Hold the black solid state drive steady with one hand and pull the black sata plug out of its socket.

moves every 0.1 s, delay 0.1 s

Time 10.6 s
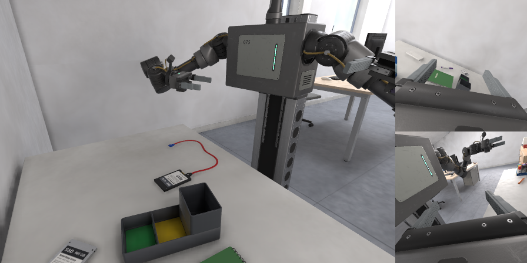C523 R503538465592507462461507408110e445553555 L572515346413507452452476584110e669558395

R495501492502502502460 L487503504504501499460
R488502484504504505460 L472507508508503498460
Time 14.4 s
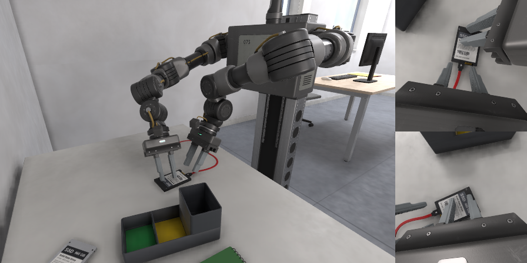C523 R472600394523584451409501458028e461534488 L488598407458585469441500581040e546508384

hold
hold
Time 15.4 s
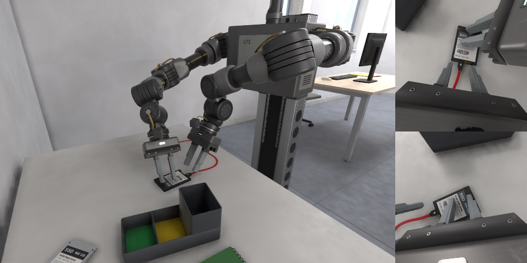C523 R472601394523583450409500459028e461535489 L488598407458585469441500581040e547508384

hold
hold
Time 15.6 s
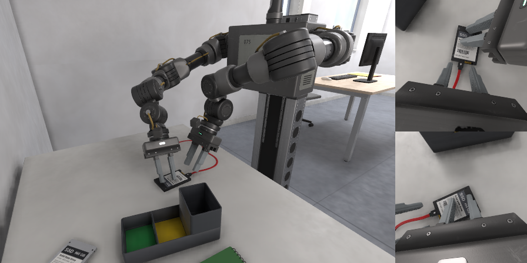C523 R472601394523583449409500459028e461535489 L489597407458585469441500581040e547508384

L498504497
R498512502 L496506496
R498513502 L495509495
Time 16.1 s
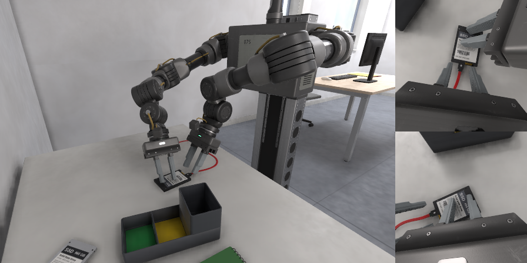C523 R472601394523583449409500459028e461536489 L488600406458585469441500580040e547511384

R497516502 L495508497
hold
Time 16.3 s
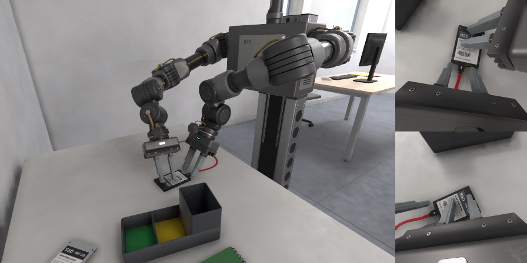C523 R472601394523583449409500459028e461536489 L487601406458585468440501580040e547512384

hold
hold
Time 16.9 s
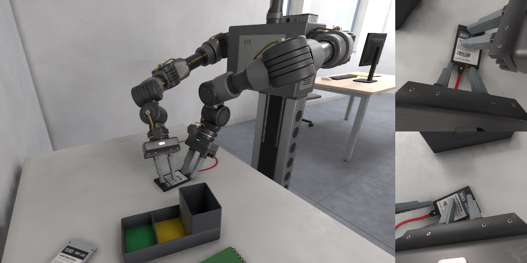C523 R472601394524583449409500459028e461536489 L486602405458585468440500580040e547512384

hold
hold
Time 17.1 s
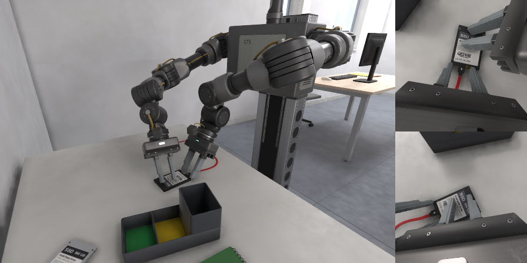C523 R472601394524583449409500459028e461536489 L486602405458585468440500580040e547513384

hold
L499502498500500500460
hold
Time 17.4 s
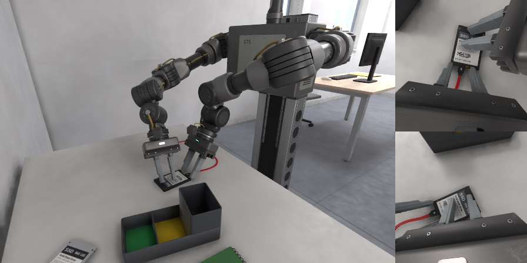C523 R472601394524583449409500459028e461536489 L486602405458585468440500580040e547513384

hold
hold
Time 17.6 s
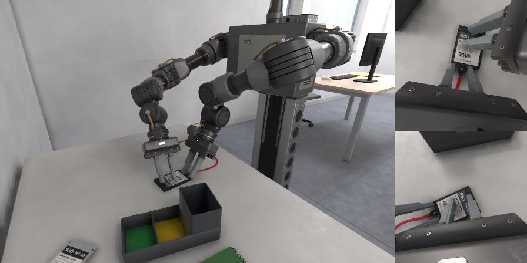C523 R472601394524583449409500459028e461536489 L486603405458585468440501580022e547513384

hold
hold
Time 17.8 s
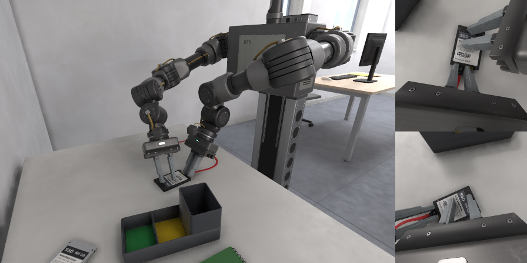C523 R472601394524582449409500459028e461536489 L486602405458585468440500580014e547513384

R498516502
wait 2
L500502499
L502502500
L504502501
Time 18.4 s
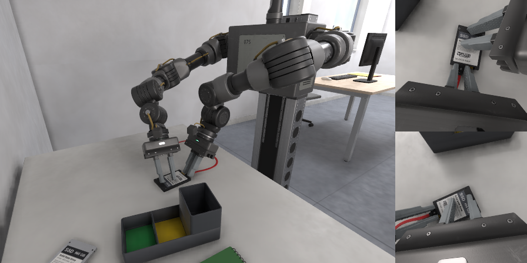C523 R472601394524583449409500459028e461536489 L486602405457585468440500580014e547513384

L506502503
L509502505
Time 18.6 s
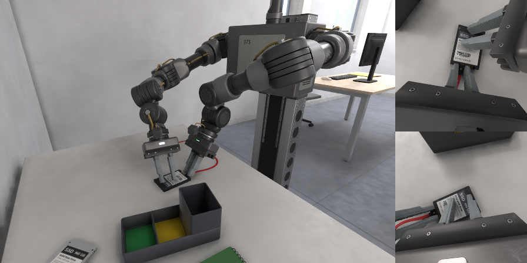C523 R472601394524583449409500459028e461536489 L486602405457584468440500580014e547513384

L511501507
L509501507
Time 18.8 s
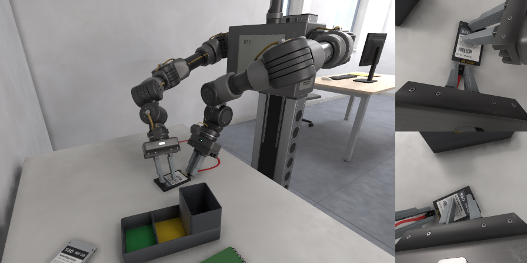C523 R472601394523583449409500459028e461536489 L489602407457585468440500580014e547513384

L508502507
L507502506
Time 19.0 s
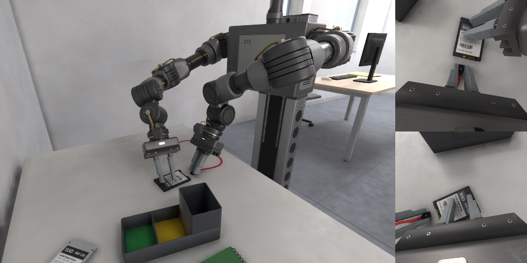C523 R472601394523583449409500459028e461536489 L491602409458585468440500580014e547513384

R498517502 L506502505
hold
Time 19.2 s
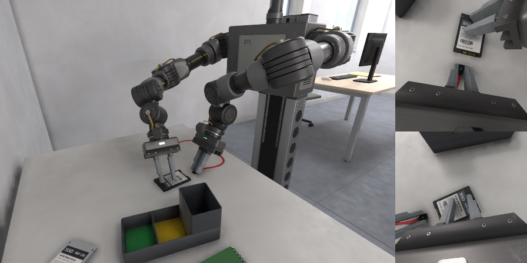C523 R472601394523583449409500459028e461536489 L493602410458585468440500580014e546513384

hold
L499502498
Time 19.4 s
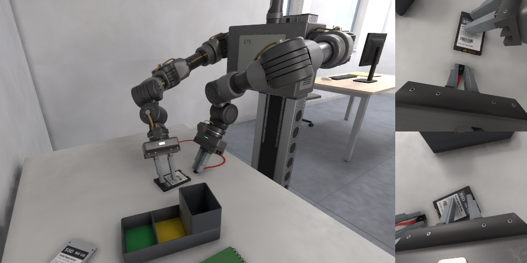C523 R472601394523582449409500459028e461536489 L494602411458585468440500580014e546513385

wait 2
L498502498500500500536
hold
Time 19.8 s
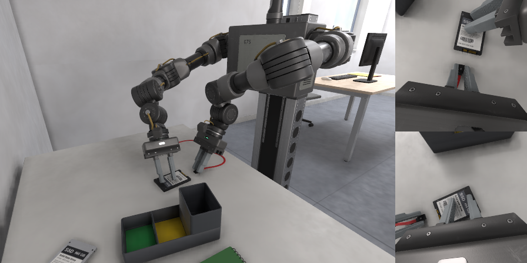C523 R472601394523583449409500459028e461536489 L494602411458585468440501580014e546513385

hold
hold
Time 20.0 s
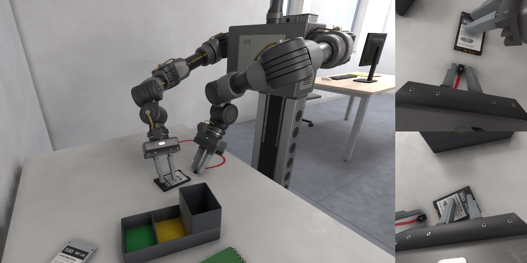C523 R472601394523582449409500459028e461536489 L494602411457585468440501580032e546513385

hold
hold
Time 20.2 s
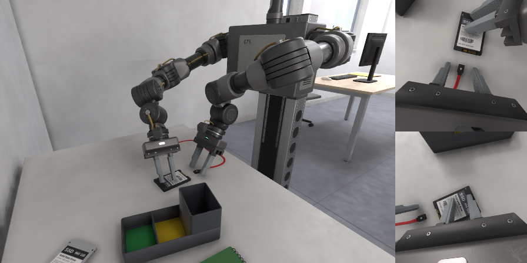C523 R472601394523582449409500459028e461536489 L494602411457585468440501580050e546513385

R498513502
R499507501
R500497502 L499495499
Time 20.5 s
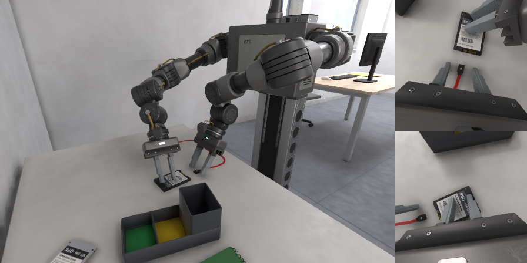C523 R472601394523583449409500459028e461535489 L494603410458585468440500580050e546513385

R501485502 L500482500
R502468506 L503468503e495464504
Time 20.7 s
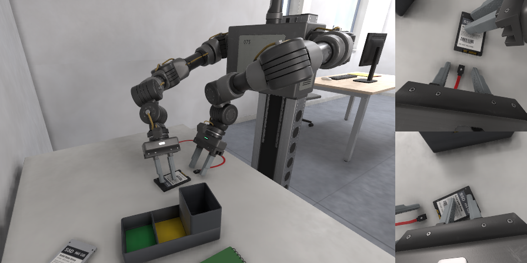C523 R472601394523584450409501459028e460535489 L493602410458585468440500580050e546513385

R503455512 L507458506e494447508
R503452519 L511453509e494439513
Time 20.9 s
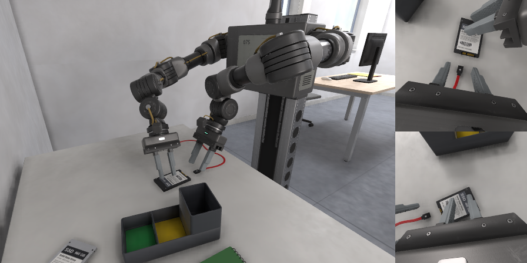C523 R472593395523584450409500459028e457530492 L494594411457585468440500580050e544500386

R503453524 L515454511e497435517
R503461525 L516460511e499442519
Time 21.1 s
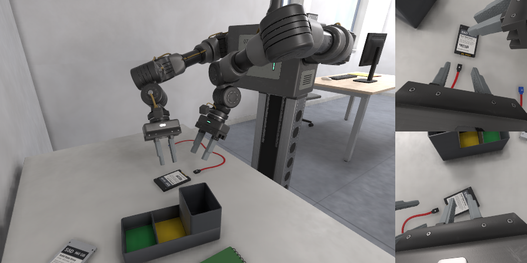C523 R473585398523584450409500459028e455528494 L496586412457584468440500580050e544494387

R503470521 L513470509e501459514
R502483514 L509483506
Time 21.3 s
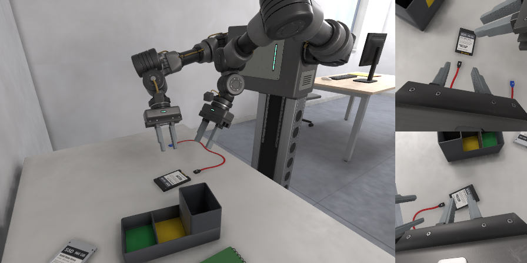C523 R473576404522584450409500459028e451525498 L499577414457584468440500580050e544481391

R500493506 L504493502
hold
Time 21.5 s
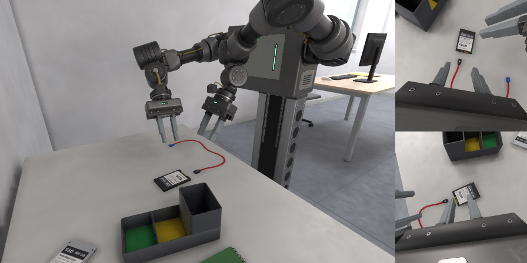C523 R474572407522584450409500459028e449524500 L501573416457585468440500580050e544476393

hold
L499500501
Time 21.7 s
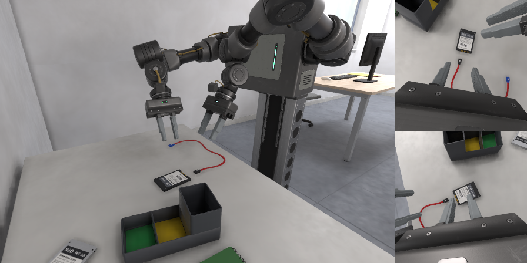C523 R474572407523584450409500459028e449524500 L501573416458585468440500580050e544476393

hold
hold
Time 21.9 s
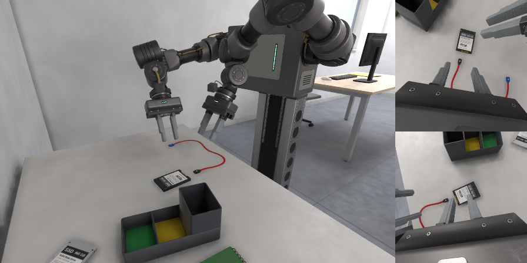C523 R474572407523584450409500459028e449524500 L501573416458585468440500580050e544476393

L501500501
R501500500 L501500502
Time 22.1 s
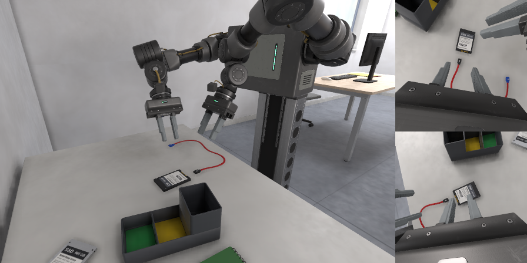C523 R474572407523584451409500459028e449524500 L501573416458585468440501580050e544476394

R501500500 L501499502
hold
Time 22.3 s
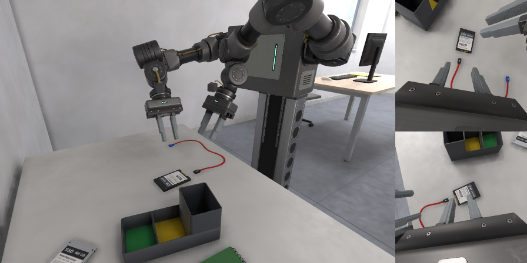C523 R474572407523584451409501459028e449524500 L501573416458585468440500580050e544476394

hold
hold
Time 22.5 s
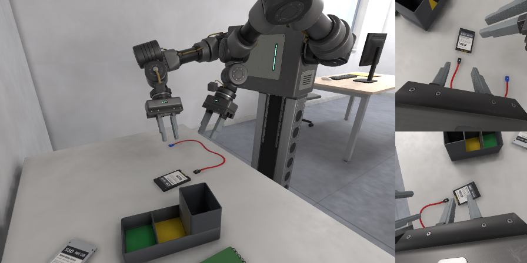C523 R474572407523584450409500459028e449524500 L501572417458585468440500580050e544475394

hold
hold
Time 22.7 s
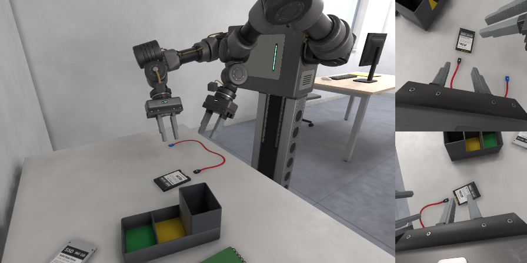C523 R474572407523584451409501459028e449524500 L501573417458585468440500580050e544475394

hold
hold
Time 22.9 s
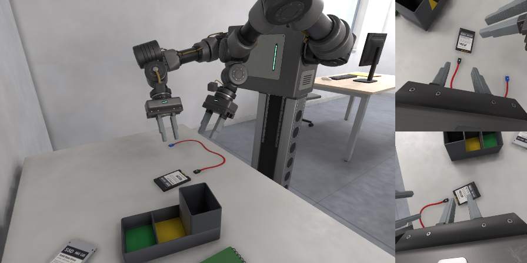C523 R474572407523584451409501459028e449524500 L501572417458585468440501580050e544475394

hold
hold
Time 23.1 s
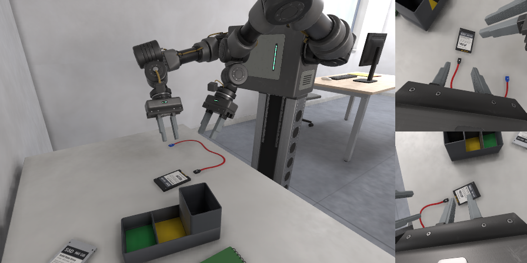C523 R474572407523584451409501459028e449524500 L501572417458585468440501580050e544475394

done
